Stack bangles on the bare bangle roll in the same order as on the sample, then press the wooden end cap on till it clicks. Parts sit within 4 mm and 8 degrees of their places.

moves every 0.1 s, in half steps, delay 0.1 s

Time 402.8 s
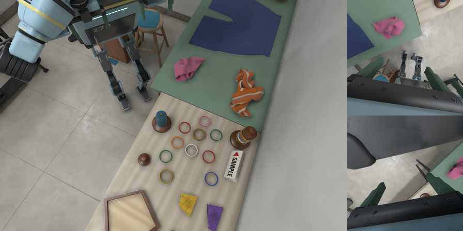C567 R426636395500600500588500548110e383618343 L490628416500600500412500452110e549610448

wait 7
B500499501
B502497503
B504495505
B505492508
B506489511
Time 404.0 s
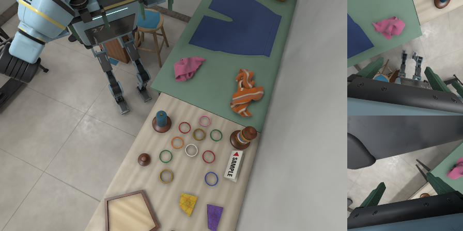C567 R426636393500600500587500549110e384618340 L490628415500600500413500451110e548610448

B508487514
B510484516
B512481518
B514479521
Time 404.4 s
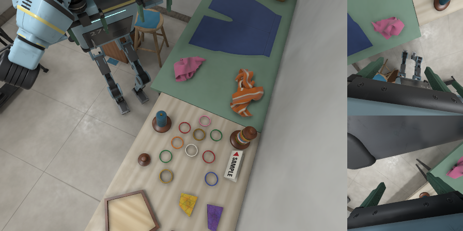C567 R426636387500600500585500553110e386618332 L488628412500600500416500446110e545610447

B515477523
B516475525
B517474527
B519472530
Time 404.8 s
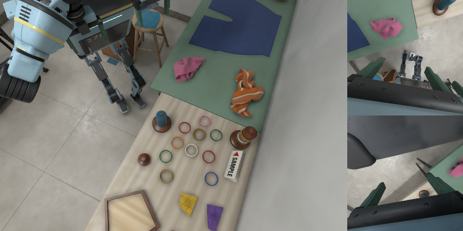C567 R426636378500600500581500559110e391618319 L487628407500600500419500441110e540610446

B520470531
B521468533
B522466534
B523465536
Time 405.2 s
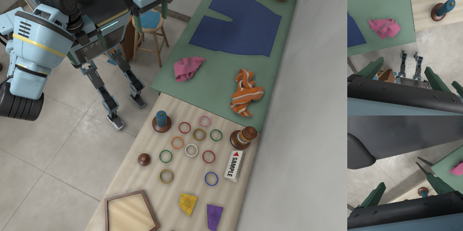C567 R428636365500600500575500566110e399618302 L485628400500600500425500433110e534610443

B524464537
B524464537
B525463538
B525462539
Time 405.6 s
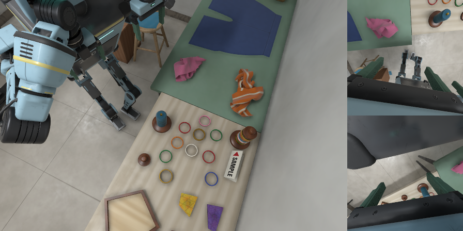C567 R432636348500600500566500575110e409618284 L484628390500600500435500424110e528610440

B526461540
B526461540
B526461540
B525462540
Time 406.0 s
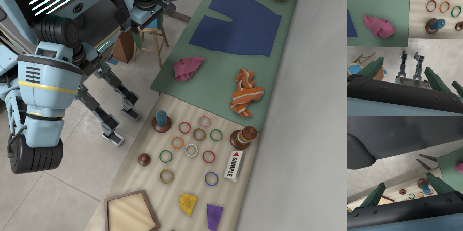C567 R437636334500600500557500582110e423618266 L484628381500600500443500418110e522610436

B525462539
B525462539
B525463538
B524464537
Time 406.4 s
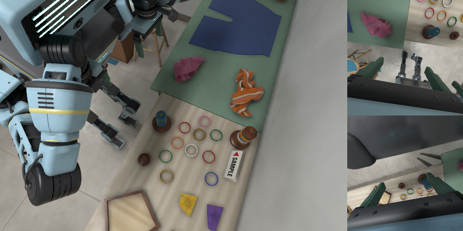C567 R444636320500600500547500588110e438618251 L485628372500600500453500412110e516610431

B523465536
B522466535
B522468534
B521469532
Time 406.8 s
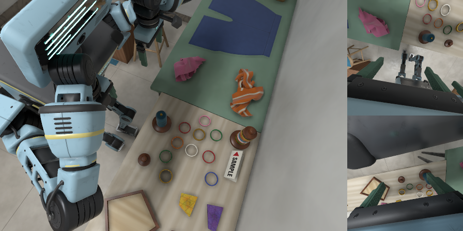C567 R452636308500600500537500593110e454618239 L487628364500600500463500407110e512610426

B519470530
B518472528
B517474527
B515477524
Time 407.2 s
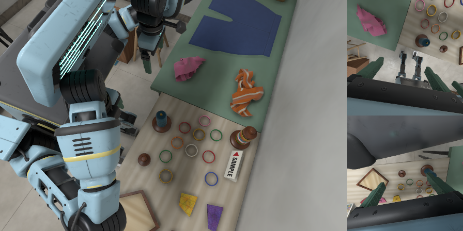C567 R460636297500600500528500596110e467618230 L490628357500600500473500404110e509610422

B514478522
B512481519
B511483518
B509486515
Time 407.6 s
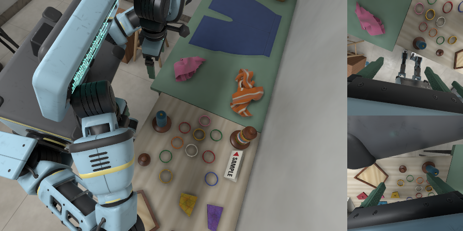C567 R466636292500600500522500597110e477618224 L492628353500600500478500402110e507610418

B507488512
B506490509
B504493507
B503496504
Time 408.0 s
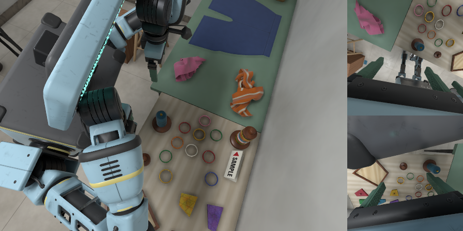C567 R469636288500600500519500598110e482618222 L493628351500600500482500402110e506610417

hold
hold
hold
hold
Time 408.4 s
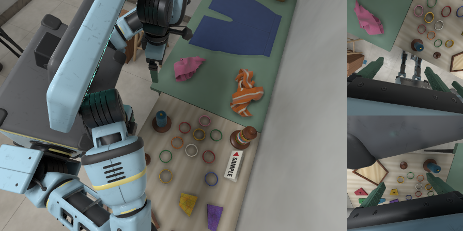C567 R470636288500600500518500598110e483618222 L494628351500600500482500402110e506610417

hold
hold
hold
R501502501501502501500
R504506501506508503500
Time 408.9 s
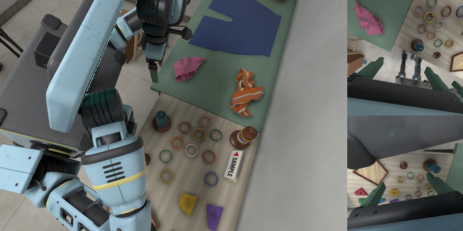C567 R470636288500600501519499598110e483619222 L493628351500600500482500402110e506610416

R510512501513516504500
R516518501519524506500
R521524500522532509500
R527528500527540512500e480558457
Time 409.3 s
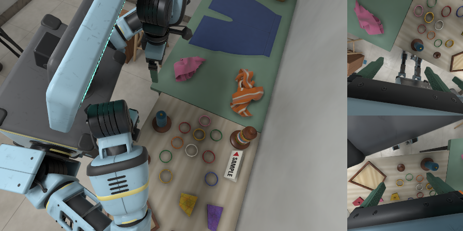C567 R473640288496599513536489593110e480625215 L493628351500600500482500402110e506610416

R531532499530548514500e472568450
R537538496530554517500e464572448
R542542490530558517500e452574443
R545546484530562517500e441570443
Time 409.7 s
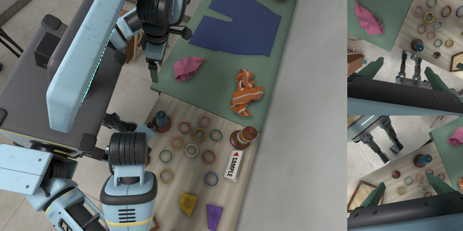C567 R482649287496591541575476562110e473641204 L494628351500600500482500402110e506610417

R546550477529564519500e429568441
R544552470526566519500e423560445
R542556466523566519500
R539558460521564519500
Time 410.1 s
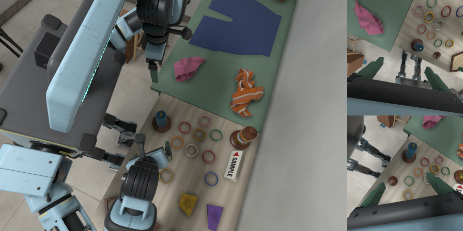C567 R491660281507583556596480519110e456654192 L493628351500600500482500402110e506610417

R535558453516560518500
R527556449513554515500e419520467
R522552449512550514500e422516472
R515548451509544511500e428508478
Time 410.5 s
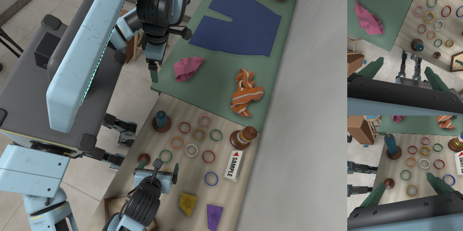C567 R497672270521578559597492475110e438659184 L493629351500600500482500402110e506610416

R509542457505538510500
R505538464503532508500
R503528470503524506500
R502520477502516504500
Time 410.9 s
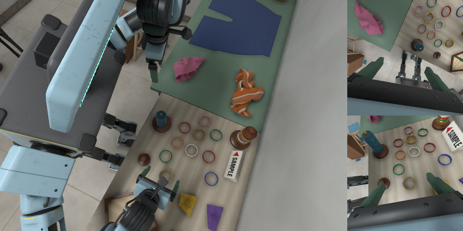C567 R499680261531577555588499453110e427658181 L493628351500600500482500402110e506610416

R502512486500510503500
R501506493
hold
hold
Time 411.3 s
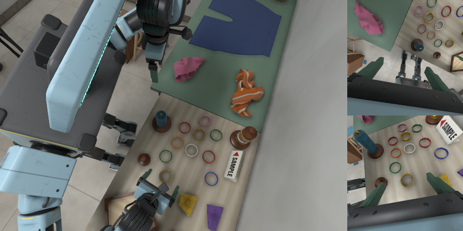C567 R499682259532578554586500449110e425657180 L493628351500600500482500402110e506610416

hold
L500498500
Re497498500 L500492500e499492501
R500502500e496492502 L500486500e497484500
Re493486502 L500480500e496478502
Re493482502 L500476500e496474502
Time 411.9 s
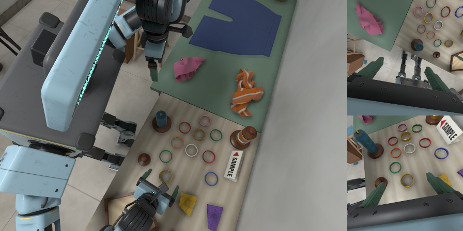C567 R499682259532578554586500449110e424656181 L493625351500600500482500402110e505607417

R499502501e490478502 L499468501e494470500
Re490476502 L499464501e493466502
Re490474505 L499462499500500497500e492460500
Re490470505 L499460499e492458500
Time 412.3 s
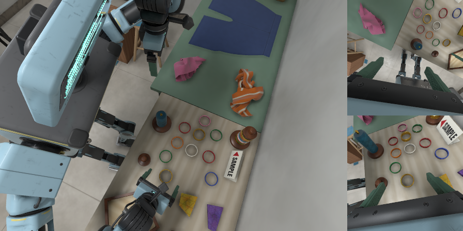C567 R499682260532578554586500449110e422650181 L493618351501600500482500402110e504599417

Re489468506 L500458500e490458502
Re489468506 L500458500e489456503
Re490468508 L500458500e489456503
Re490470508 L500460500e489460503
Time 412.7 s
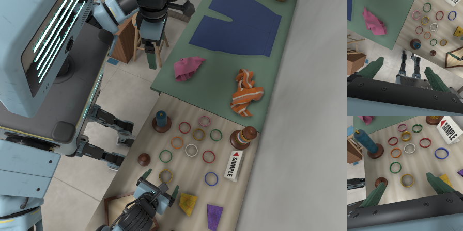C567 R499682260532578554586500449110e420643183 L493607351501600500482500402110e501589417

Re492472509 L500462500e487462502
R500500500e492474509 L500468500e487466502
R500498500e493478507 L500472500e487470502
Re495482506 L501478499e490476502
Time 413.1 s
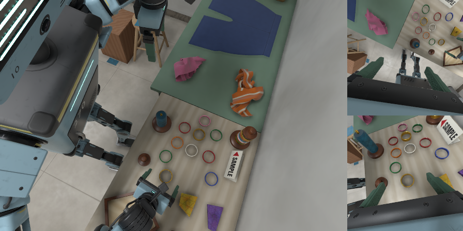C567 R499682260532578554586500449110e419638185 L493601351501600500482500402110e499582418

Re495486506 L503484500e493484502
R500496500 L501488499499500501500e494490503
L501496499
L501502501501500501500
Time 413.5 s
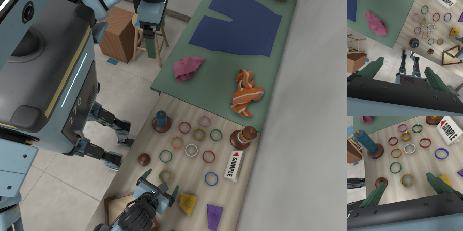C567 R499682260532578554586500449110e418636186 L493599351500600499482499402110e498580418

hold
hold
hold
R508526510501502499484
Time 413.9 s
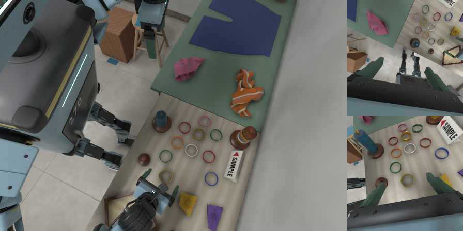C567 R499682260532578554586500449110e418636186 L493599351500600500482500402110e498580418

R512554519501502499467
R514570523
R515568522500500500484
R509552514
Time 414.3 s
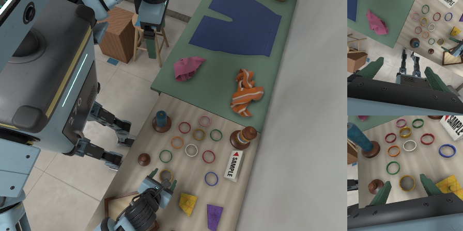C567 R502696264532578554586500448075e421644190 L494599351500600500482500402110e498579418

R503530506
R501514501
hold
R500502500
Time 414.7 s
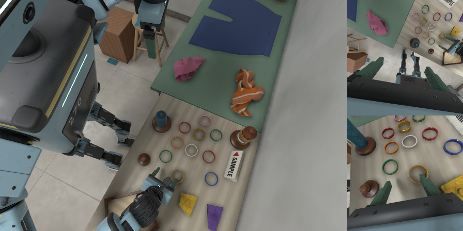C567 R502700265532578554586500448075e422646192 L493599351500600500482500402110e498579418

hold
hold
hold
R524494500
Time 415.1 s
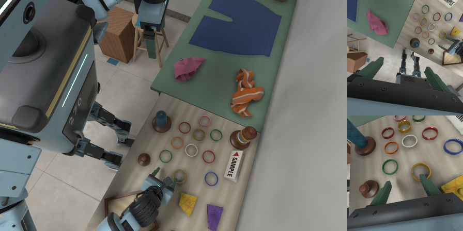C567 R502700265533578554586500448075e422647192 L493599351500600500482500402110e498579418

R548490501
R557490500
R551496501
R533502500
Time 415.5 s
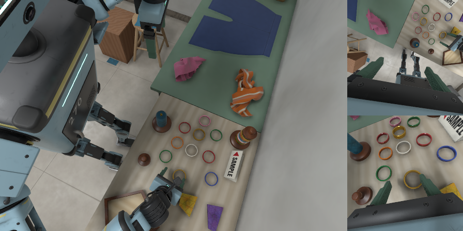C567 R513699265532578554586501448075e429649195 L494599351500600500482500402110e498579418

R514508499
R504510498
R501506501
hold
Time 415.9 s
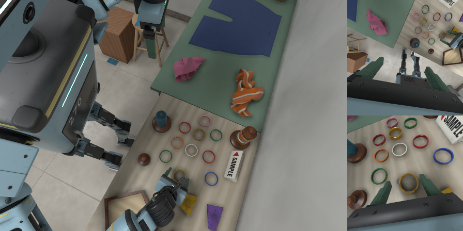C567 R515700265532578554586500448075e431650197 L493599351500600500482500402110e498579418

hold
hold
R506514500
R513526501
R510530501
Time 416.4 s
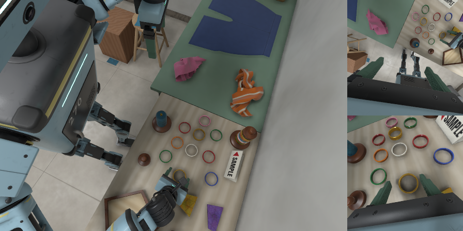C567 R516703265532578554586500448075e432651198 L493599351500600500482500402110e498579418

R506524500
R500514500
hold
hold
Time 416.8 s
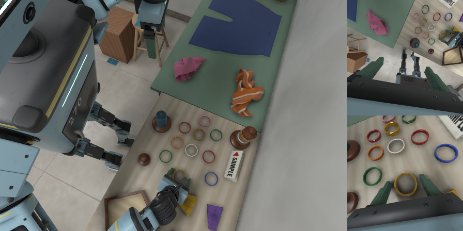C567 R517707265532578554586500448075e432652199 L493599351500600500482500402110e498579418

R500500500500500500475
hold
hold
hold
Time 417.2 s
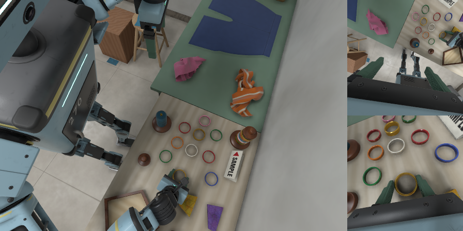C567 R517707265532578554586500448057e432652199 L493599351500600500482500402110e498579418

hold
hold
R500472500500500500490
R499444504e505472486
R494426519499498499500
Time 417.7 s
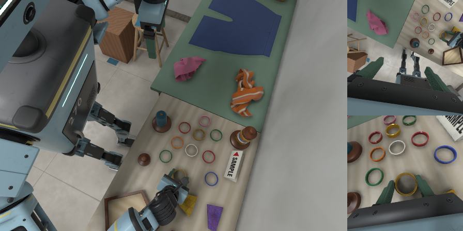C567 R517701265533578554585500448057e432650197 L493598351500600500482500402110e498579418

R486424539500496500500 L500500500
R484440547500496500500
R485456546500496500500
R490480529
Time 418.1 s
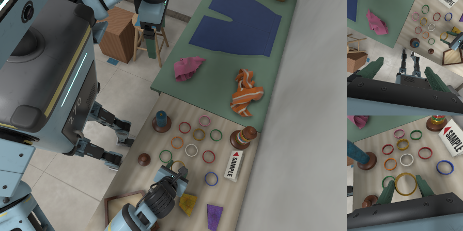C567 R514688275531578554587500450057e435647197 L493599351500600500482500402110e498579418

hold
R500500500
R500498500500498500500
hold
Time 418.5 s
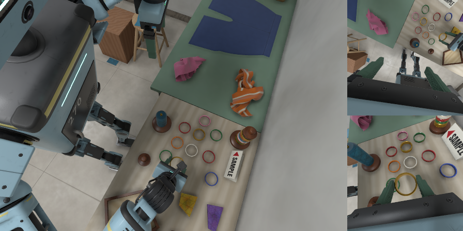C567 R513687276531578555587500451057e436647198 L493598351500600500482500402110e498579418

R500500500
R499500504
R490490526
R481478553501498501500
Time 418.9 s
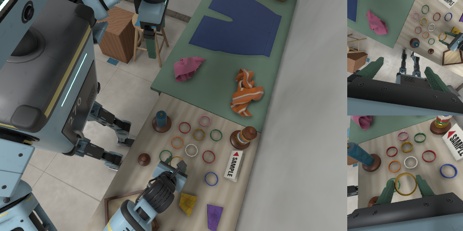C567 R512686278531578555587500451057e437647198 L493598351500600500482500402110e498579418

R474470576501496501500
R470466589500494500500
R467464595500494500500
R469464593500494500500
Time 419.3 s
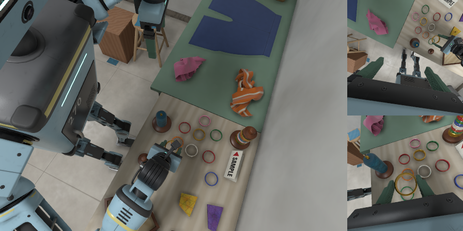C567 R506679297528578556589500455057e445650205 L493598351500600500482500402110e498579418

R466464594500494500500
R467466592500494500500
R469474591500494500500
R471484582
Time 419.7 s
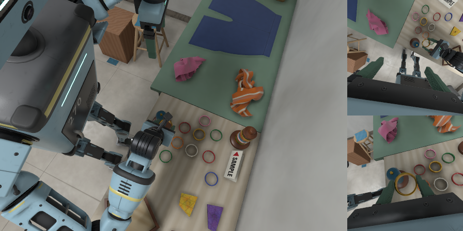C567 R499672317526578557591500459057e455654219 L493598351500600500482500402110e498579418

R479492559500498500500
R486500536
R494502519
R496502510501498501500
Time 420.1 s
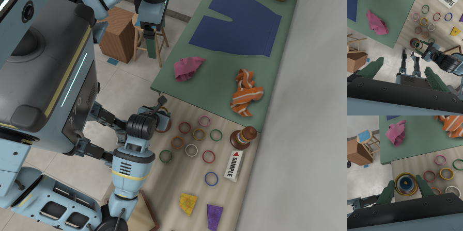C567 R496671327525578557591500459057e459655226 L493598351500600500482500402110e498579418

hold
hold
hold
R501516501
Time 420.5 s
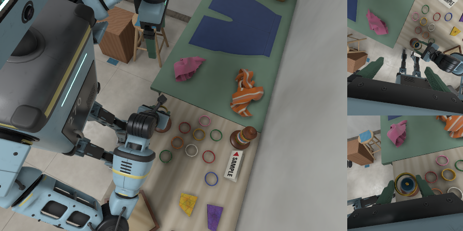C567 R496671327524578558592501460057e459656227 L493598351500600500482500402110e498579418

R502532504500500497500
R503536503e489510498
R501530501e491506498
R500532500
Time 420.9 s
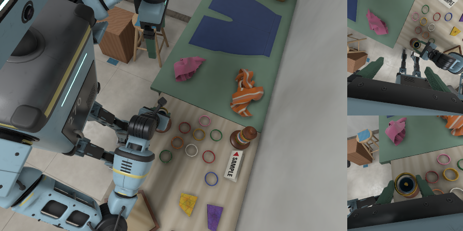C567 R496679328525578558592500460057e457658226 L493598351500600500482500402110e497579418

R500536500
R500544500
R499556501
R500562500
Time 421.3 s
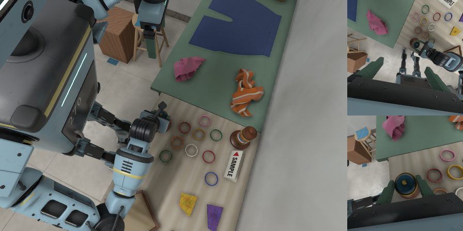C567 R496688328525578558592500460057e453661226 L493598351500600500482500402110e497579418

R500560500
R500556500500502500500
R500548500500502500518
R500530500500500500500
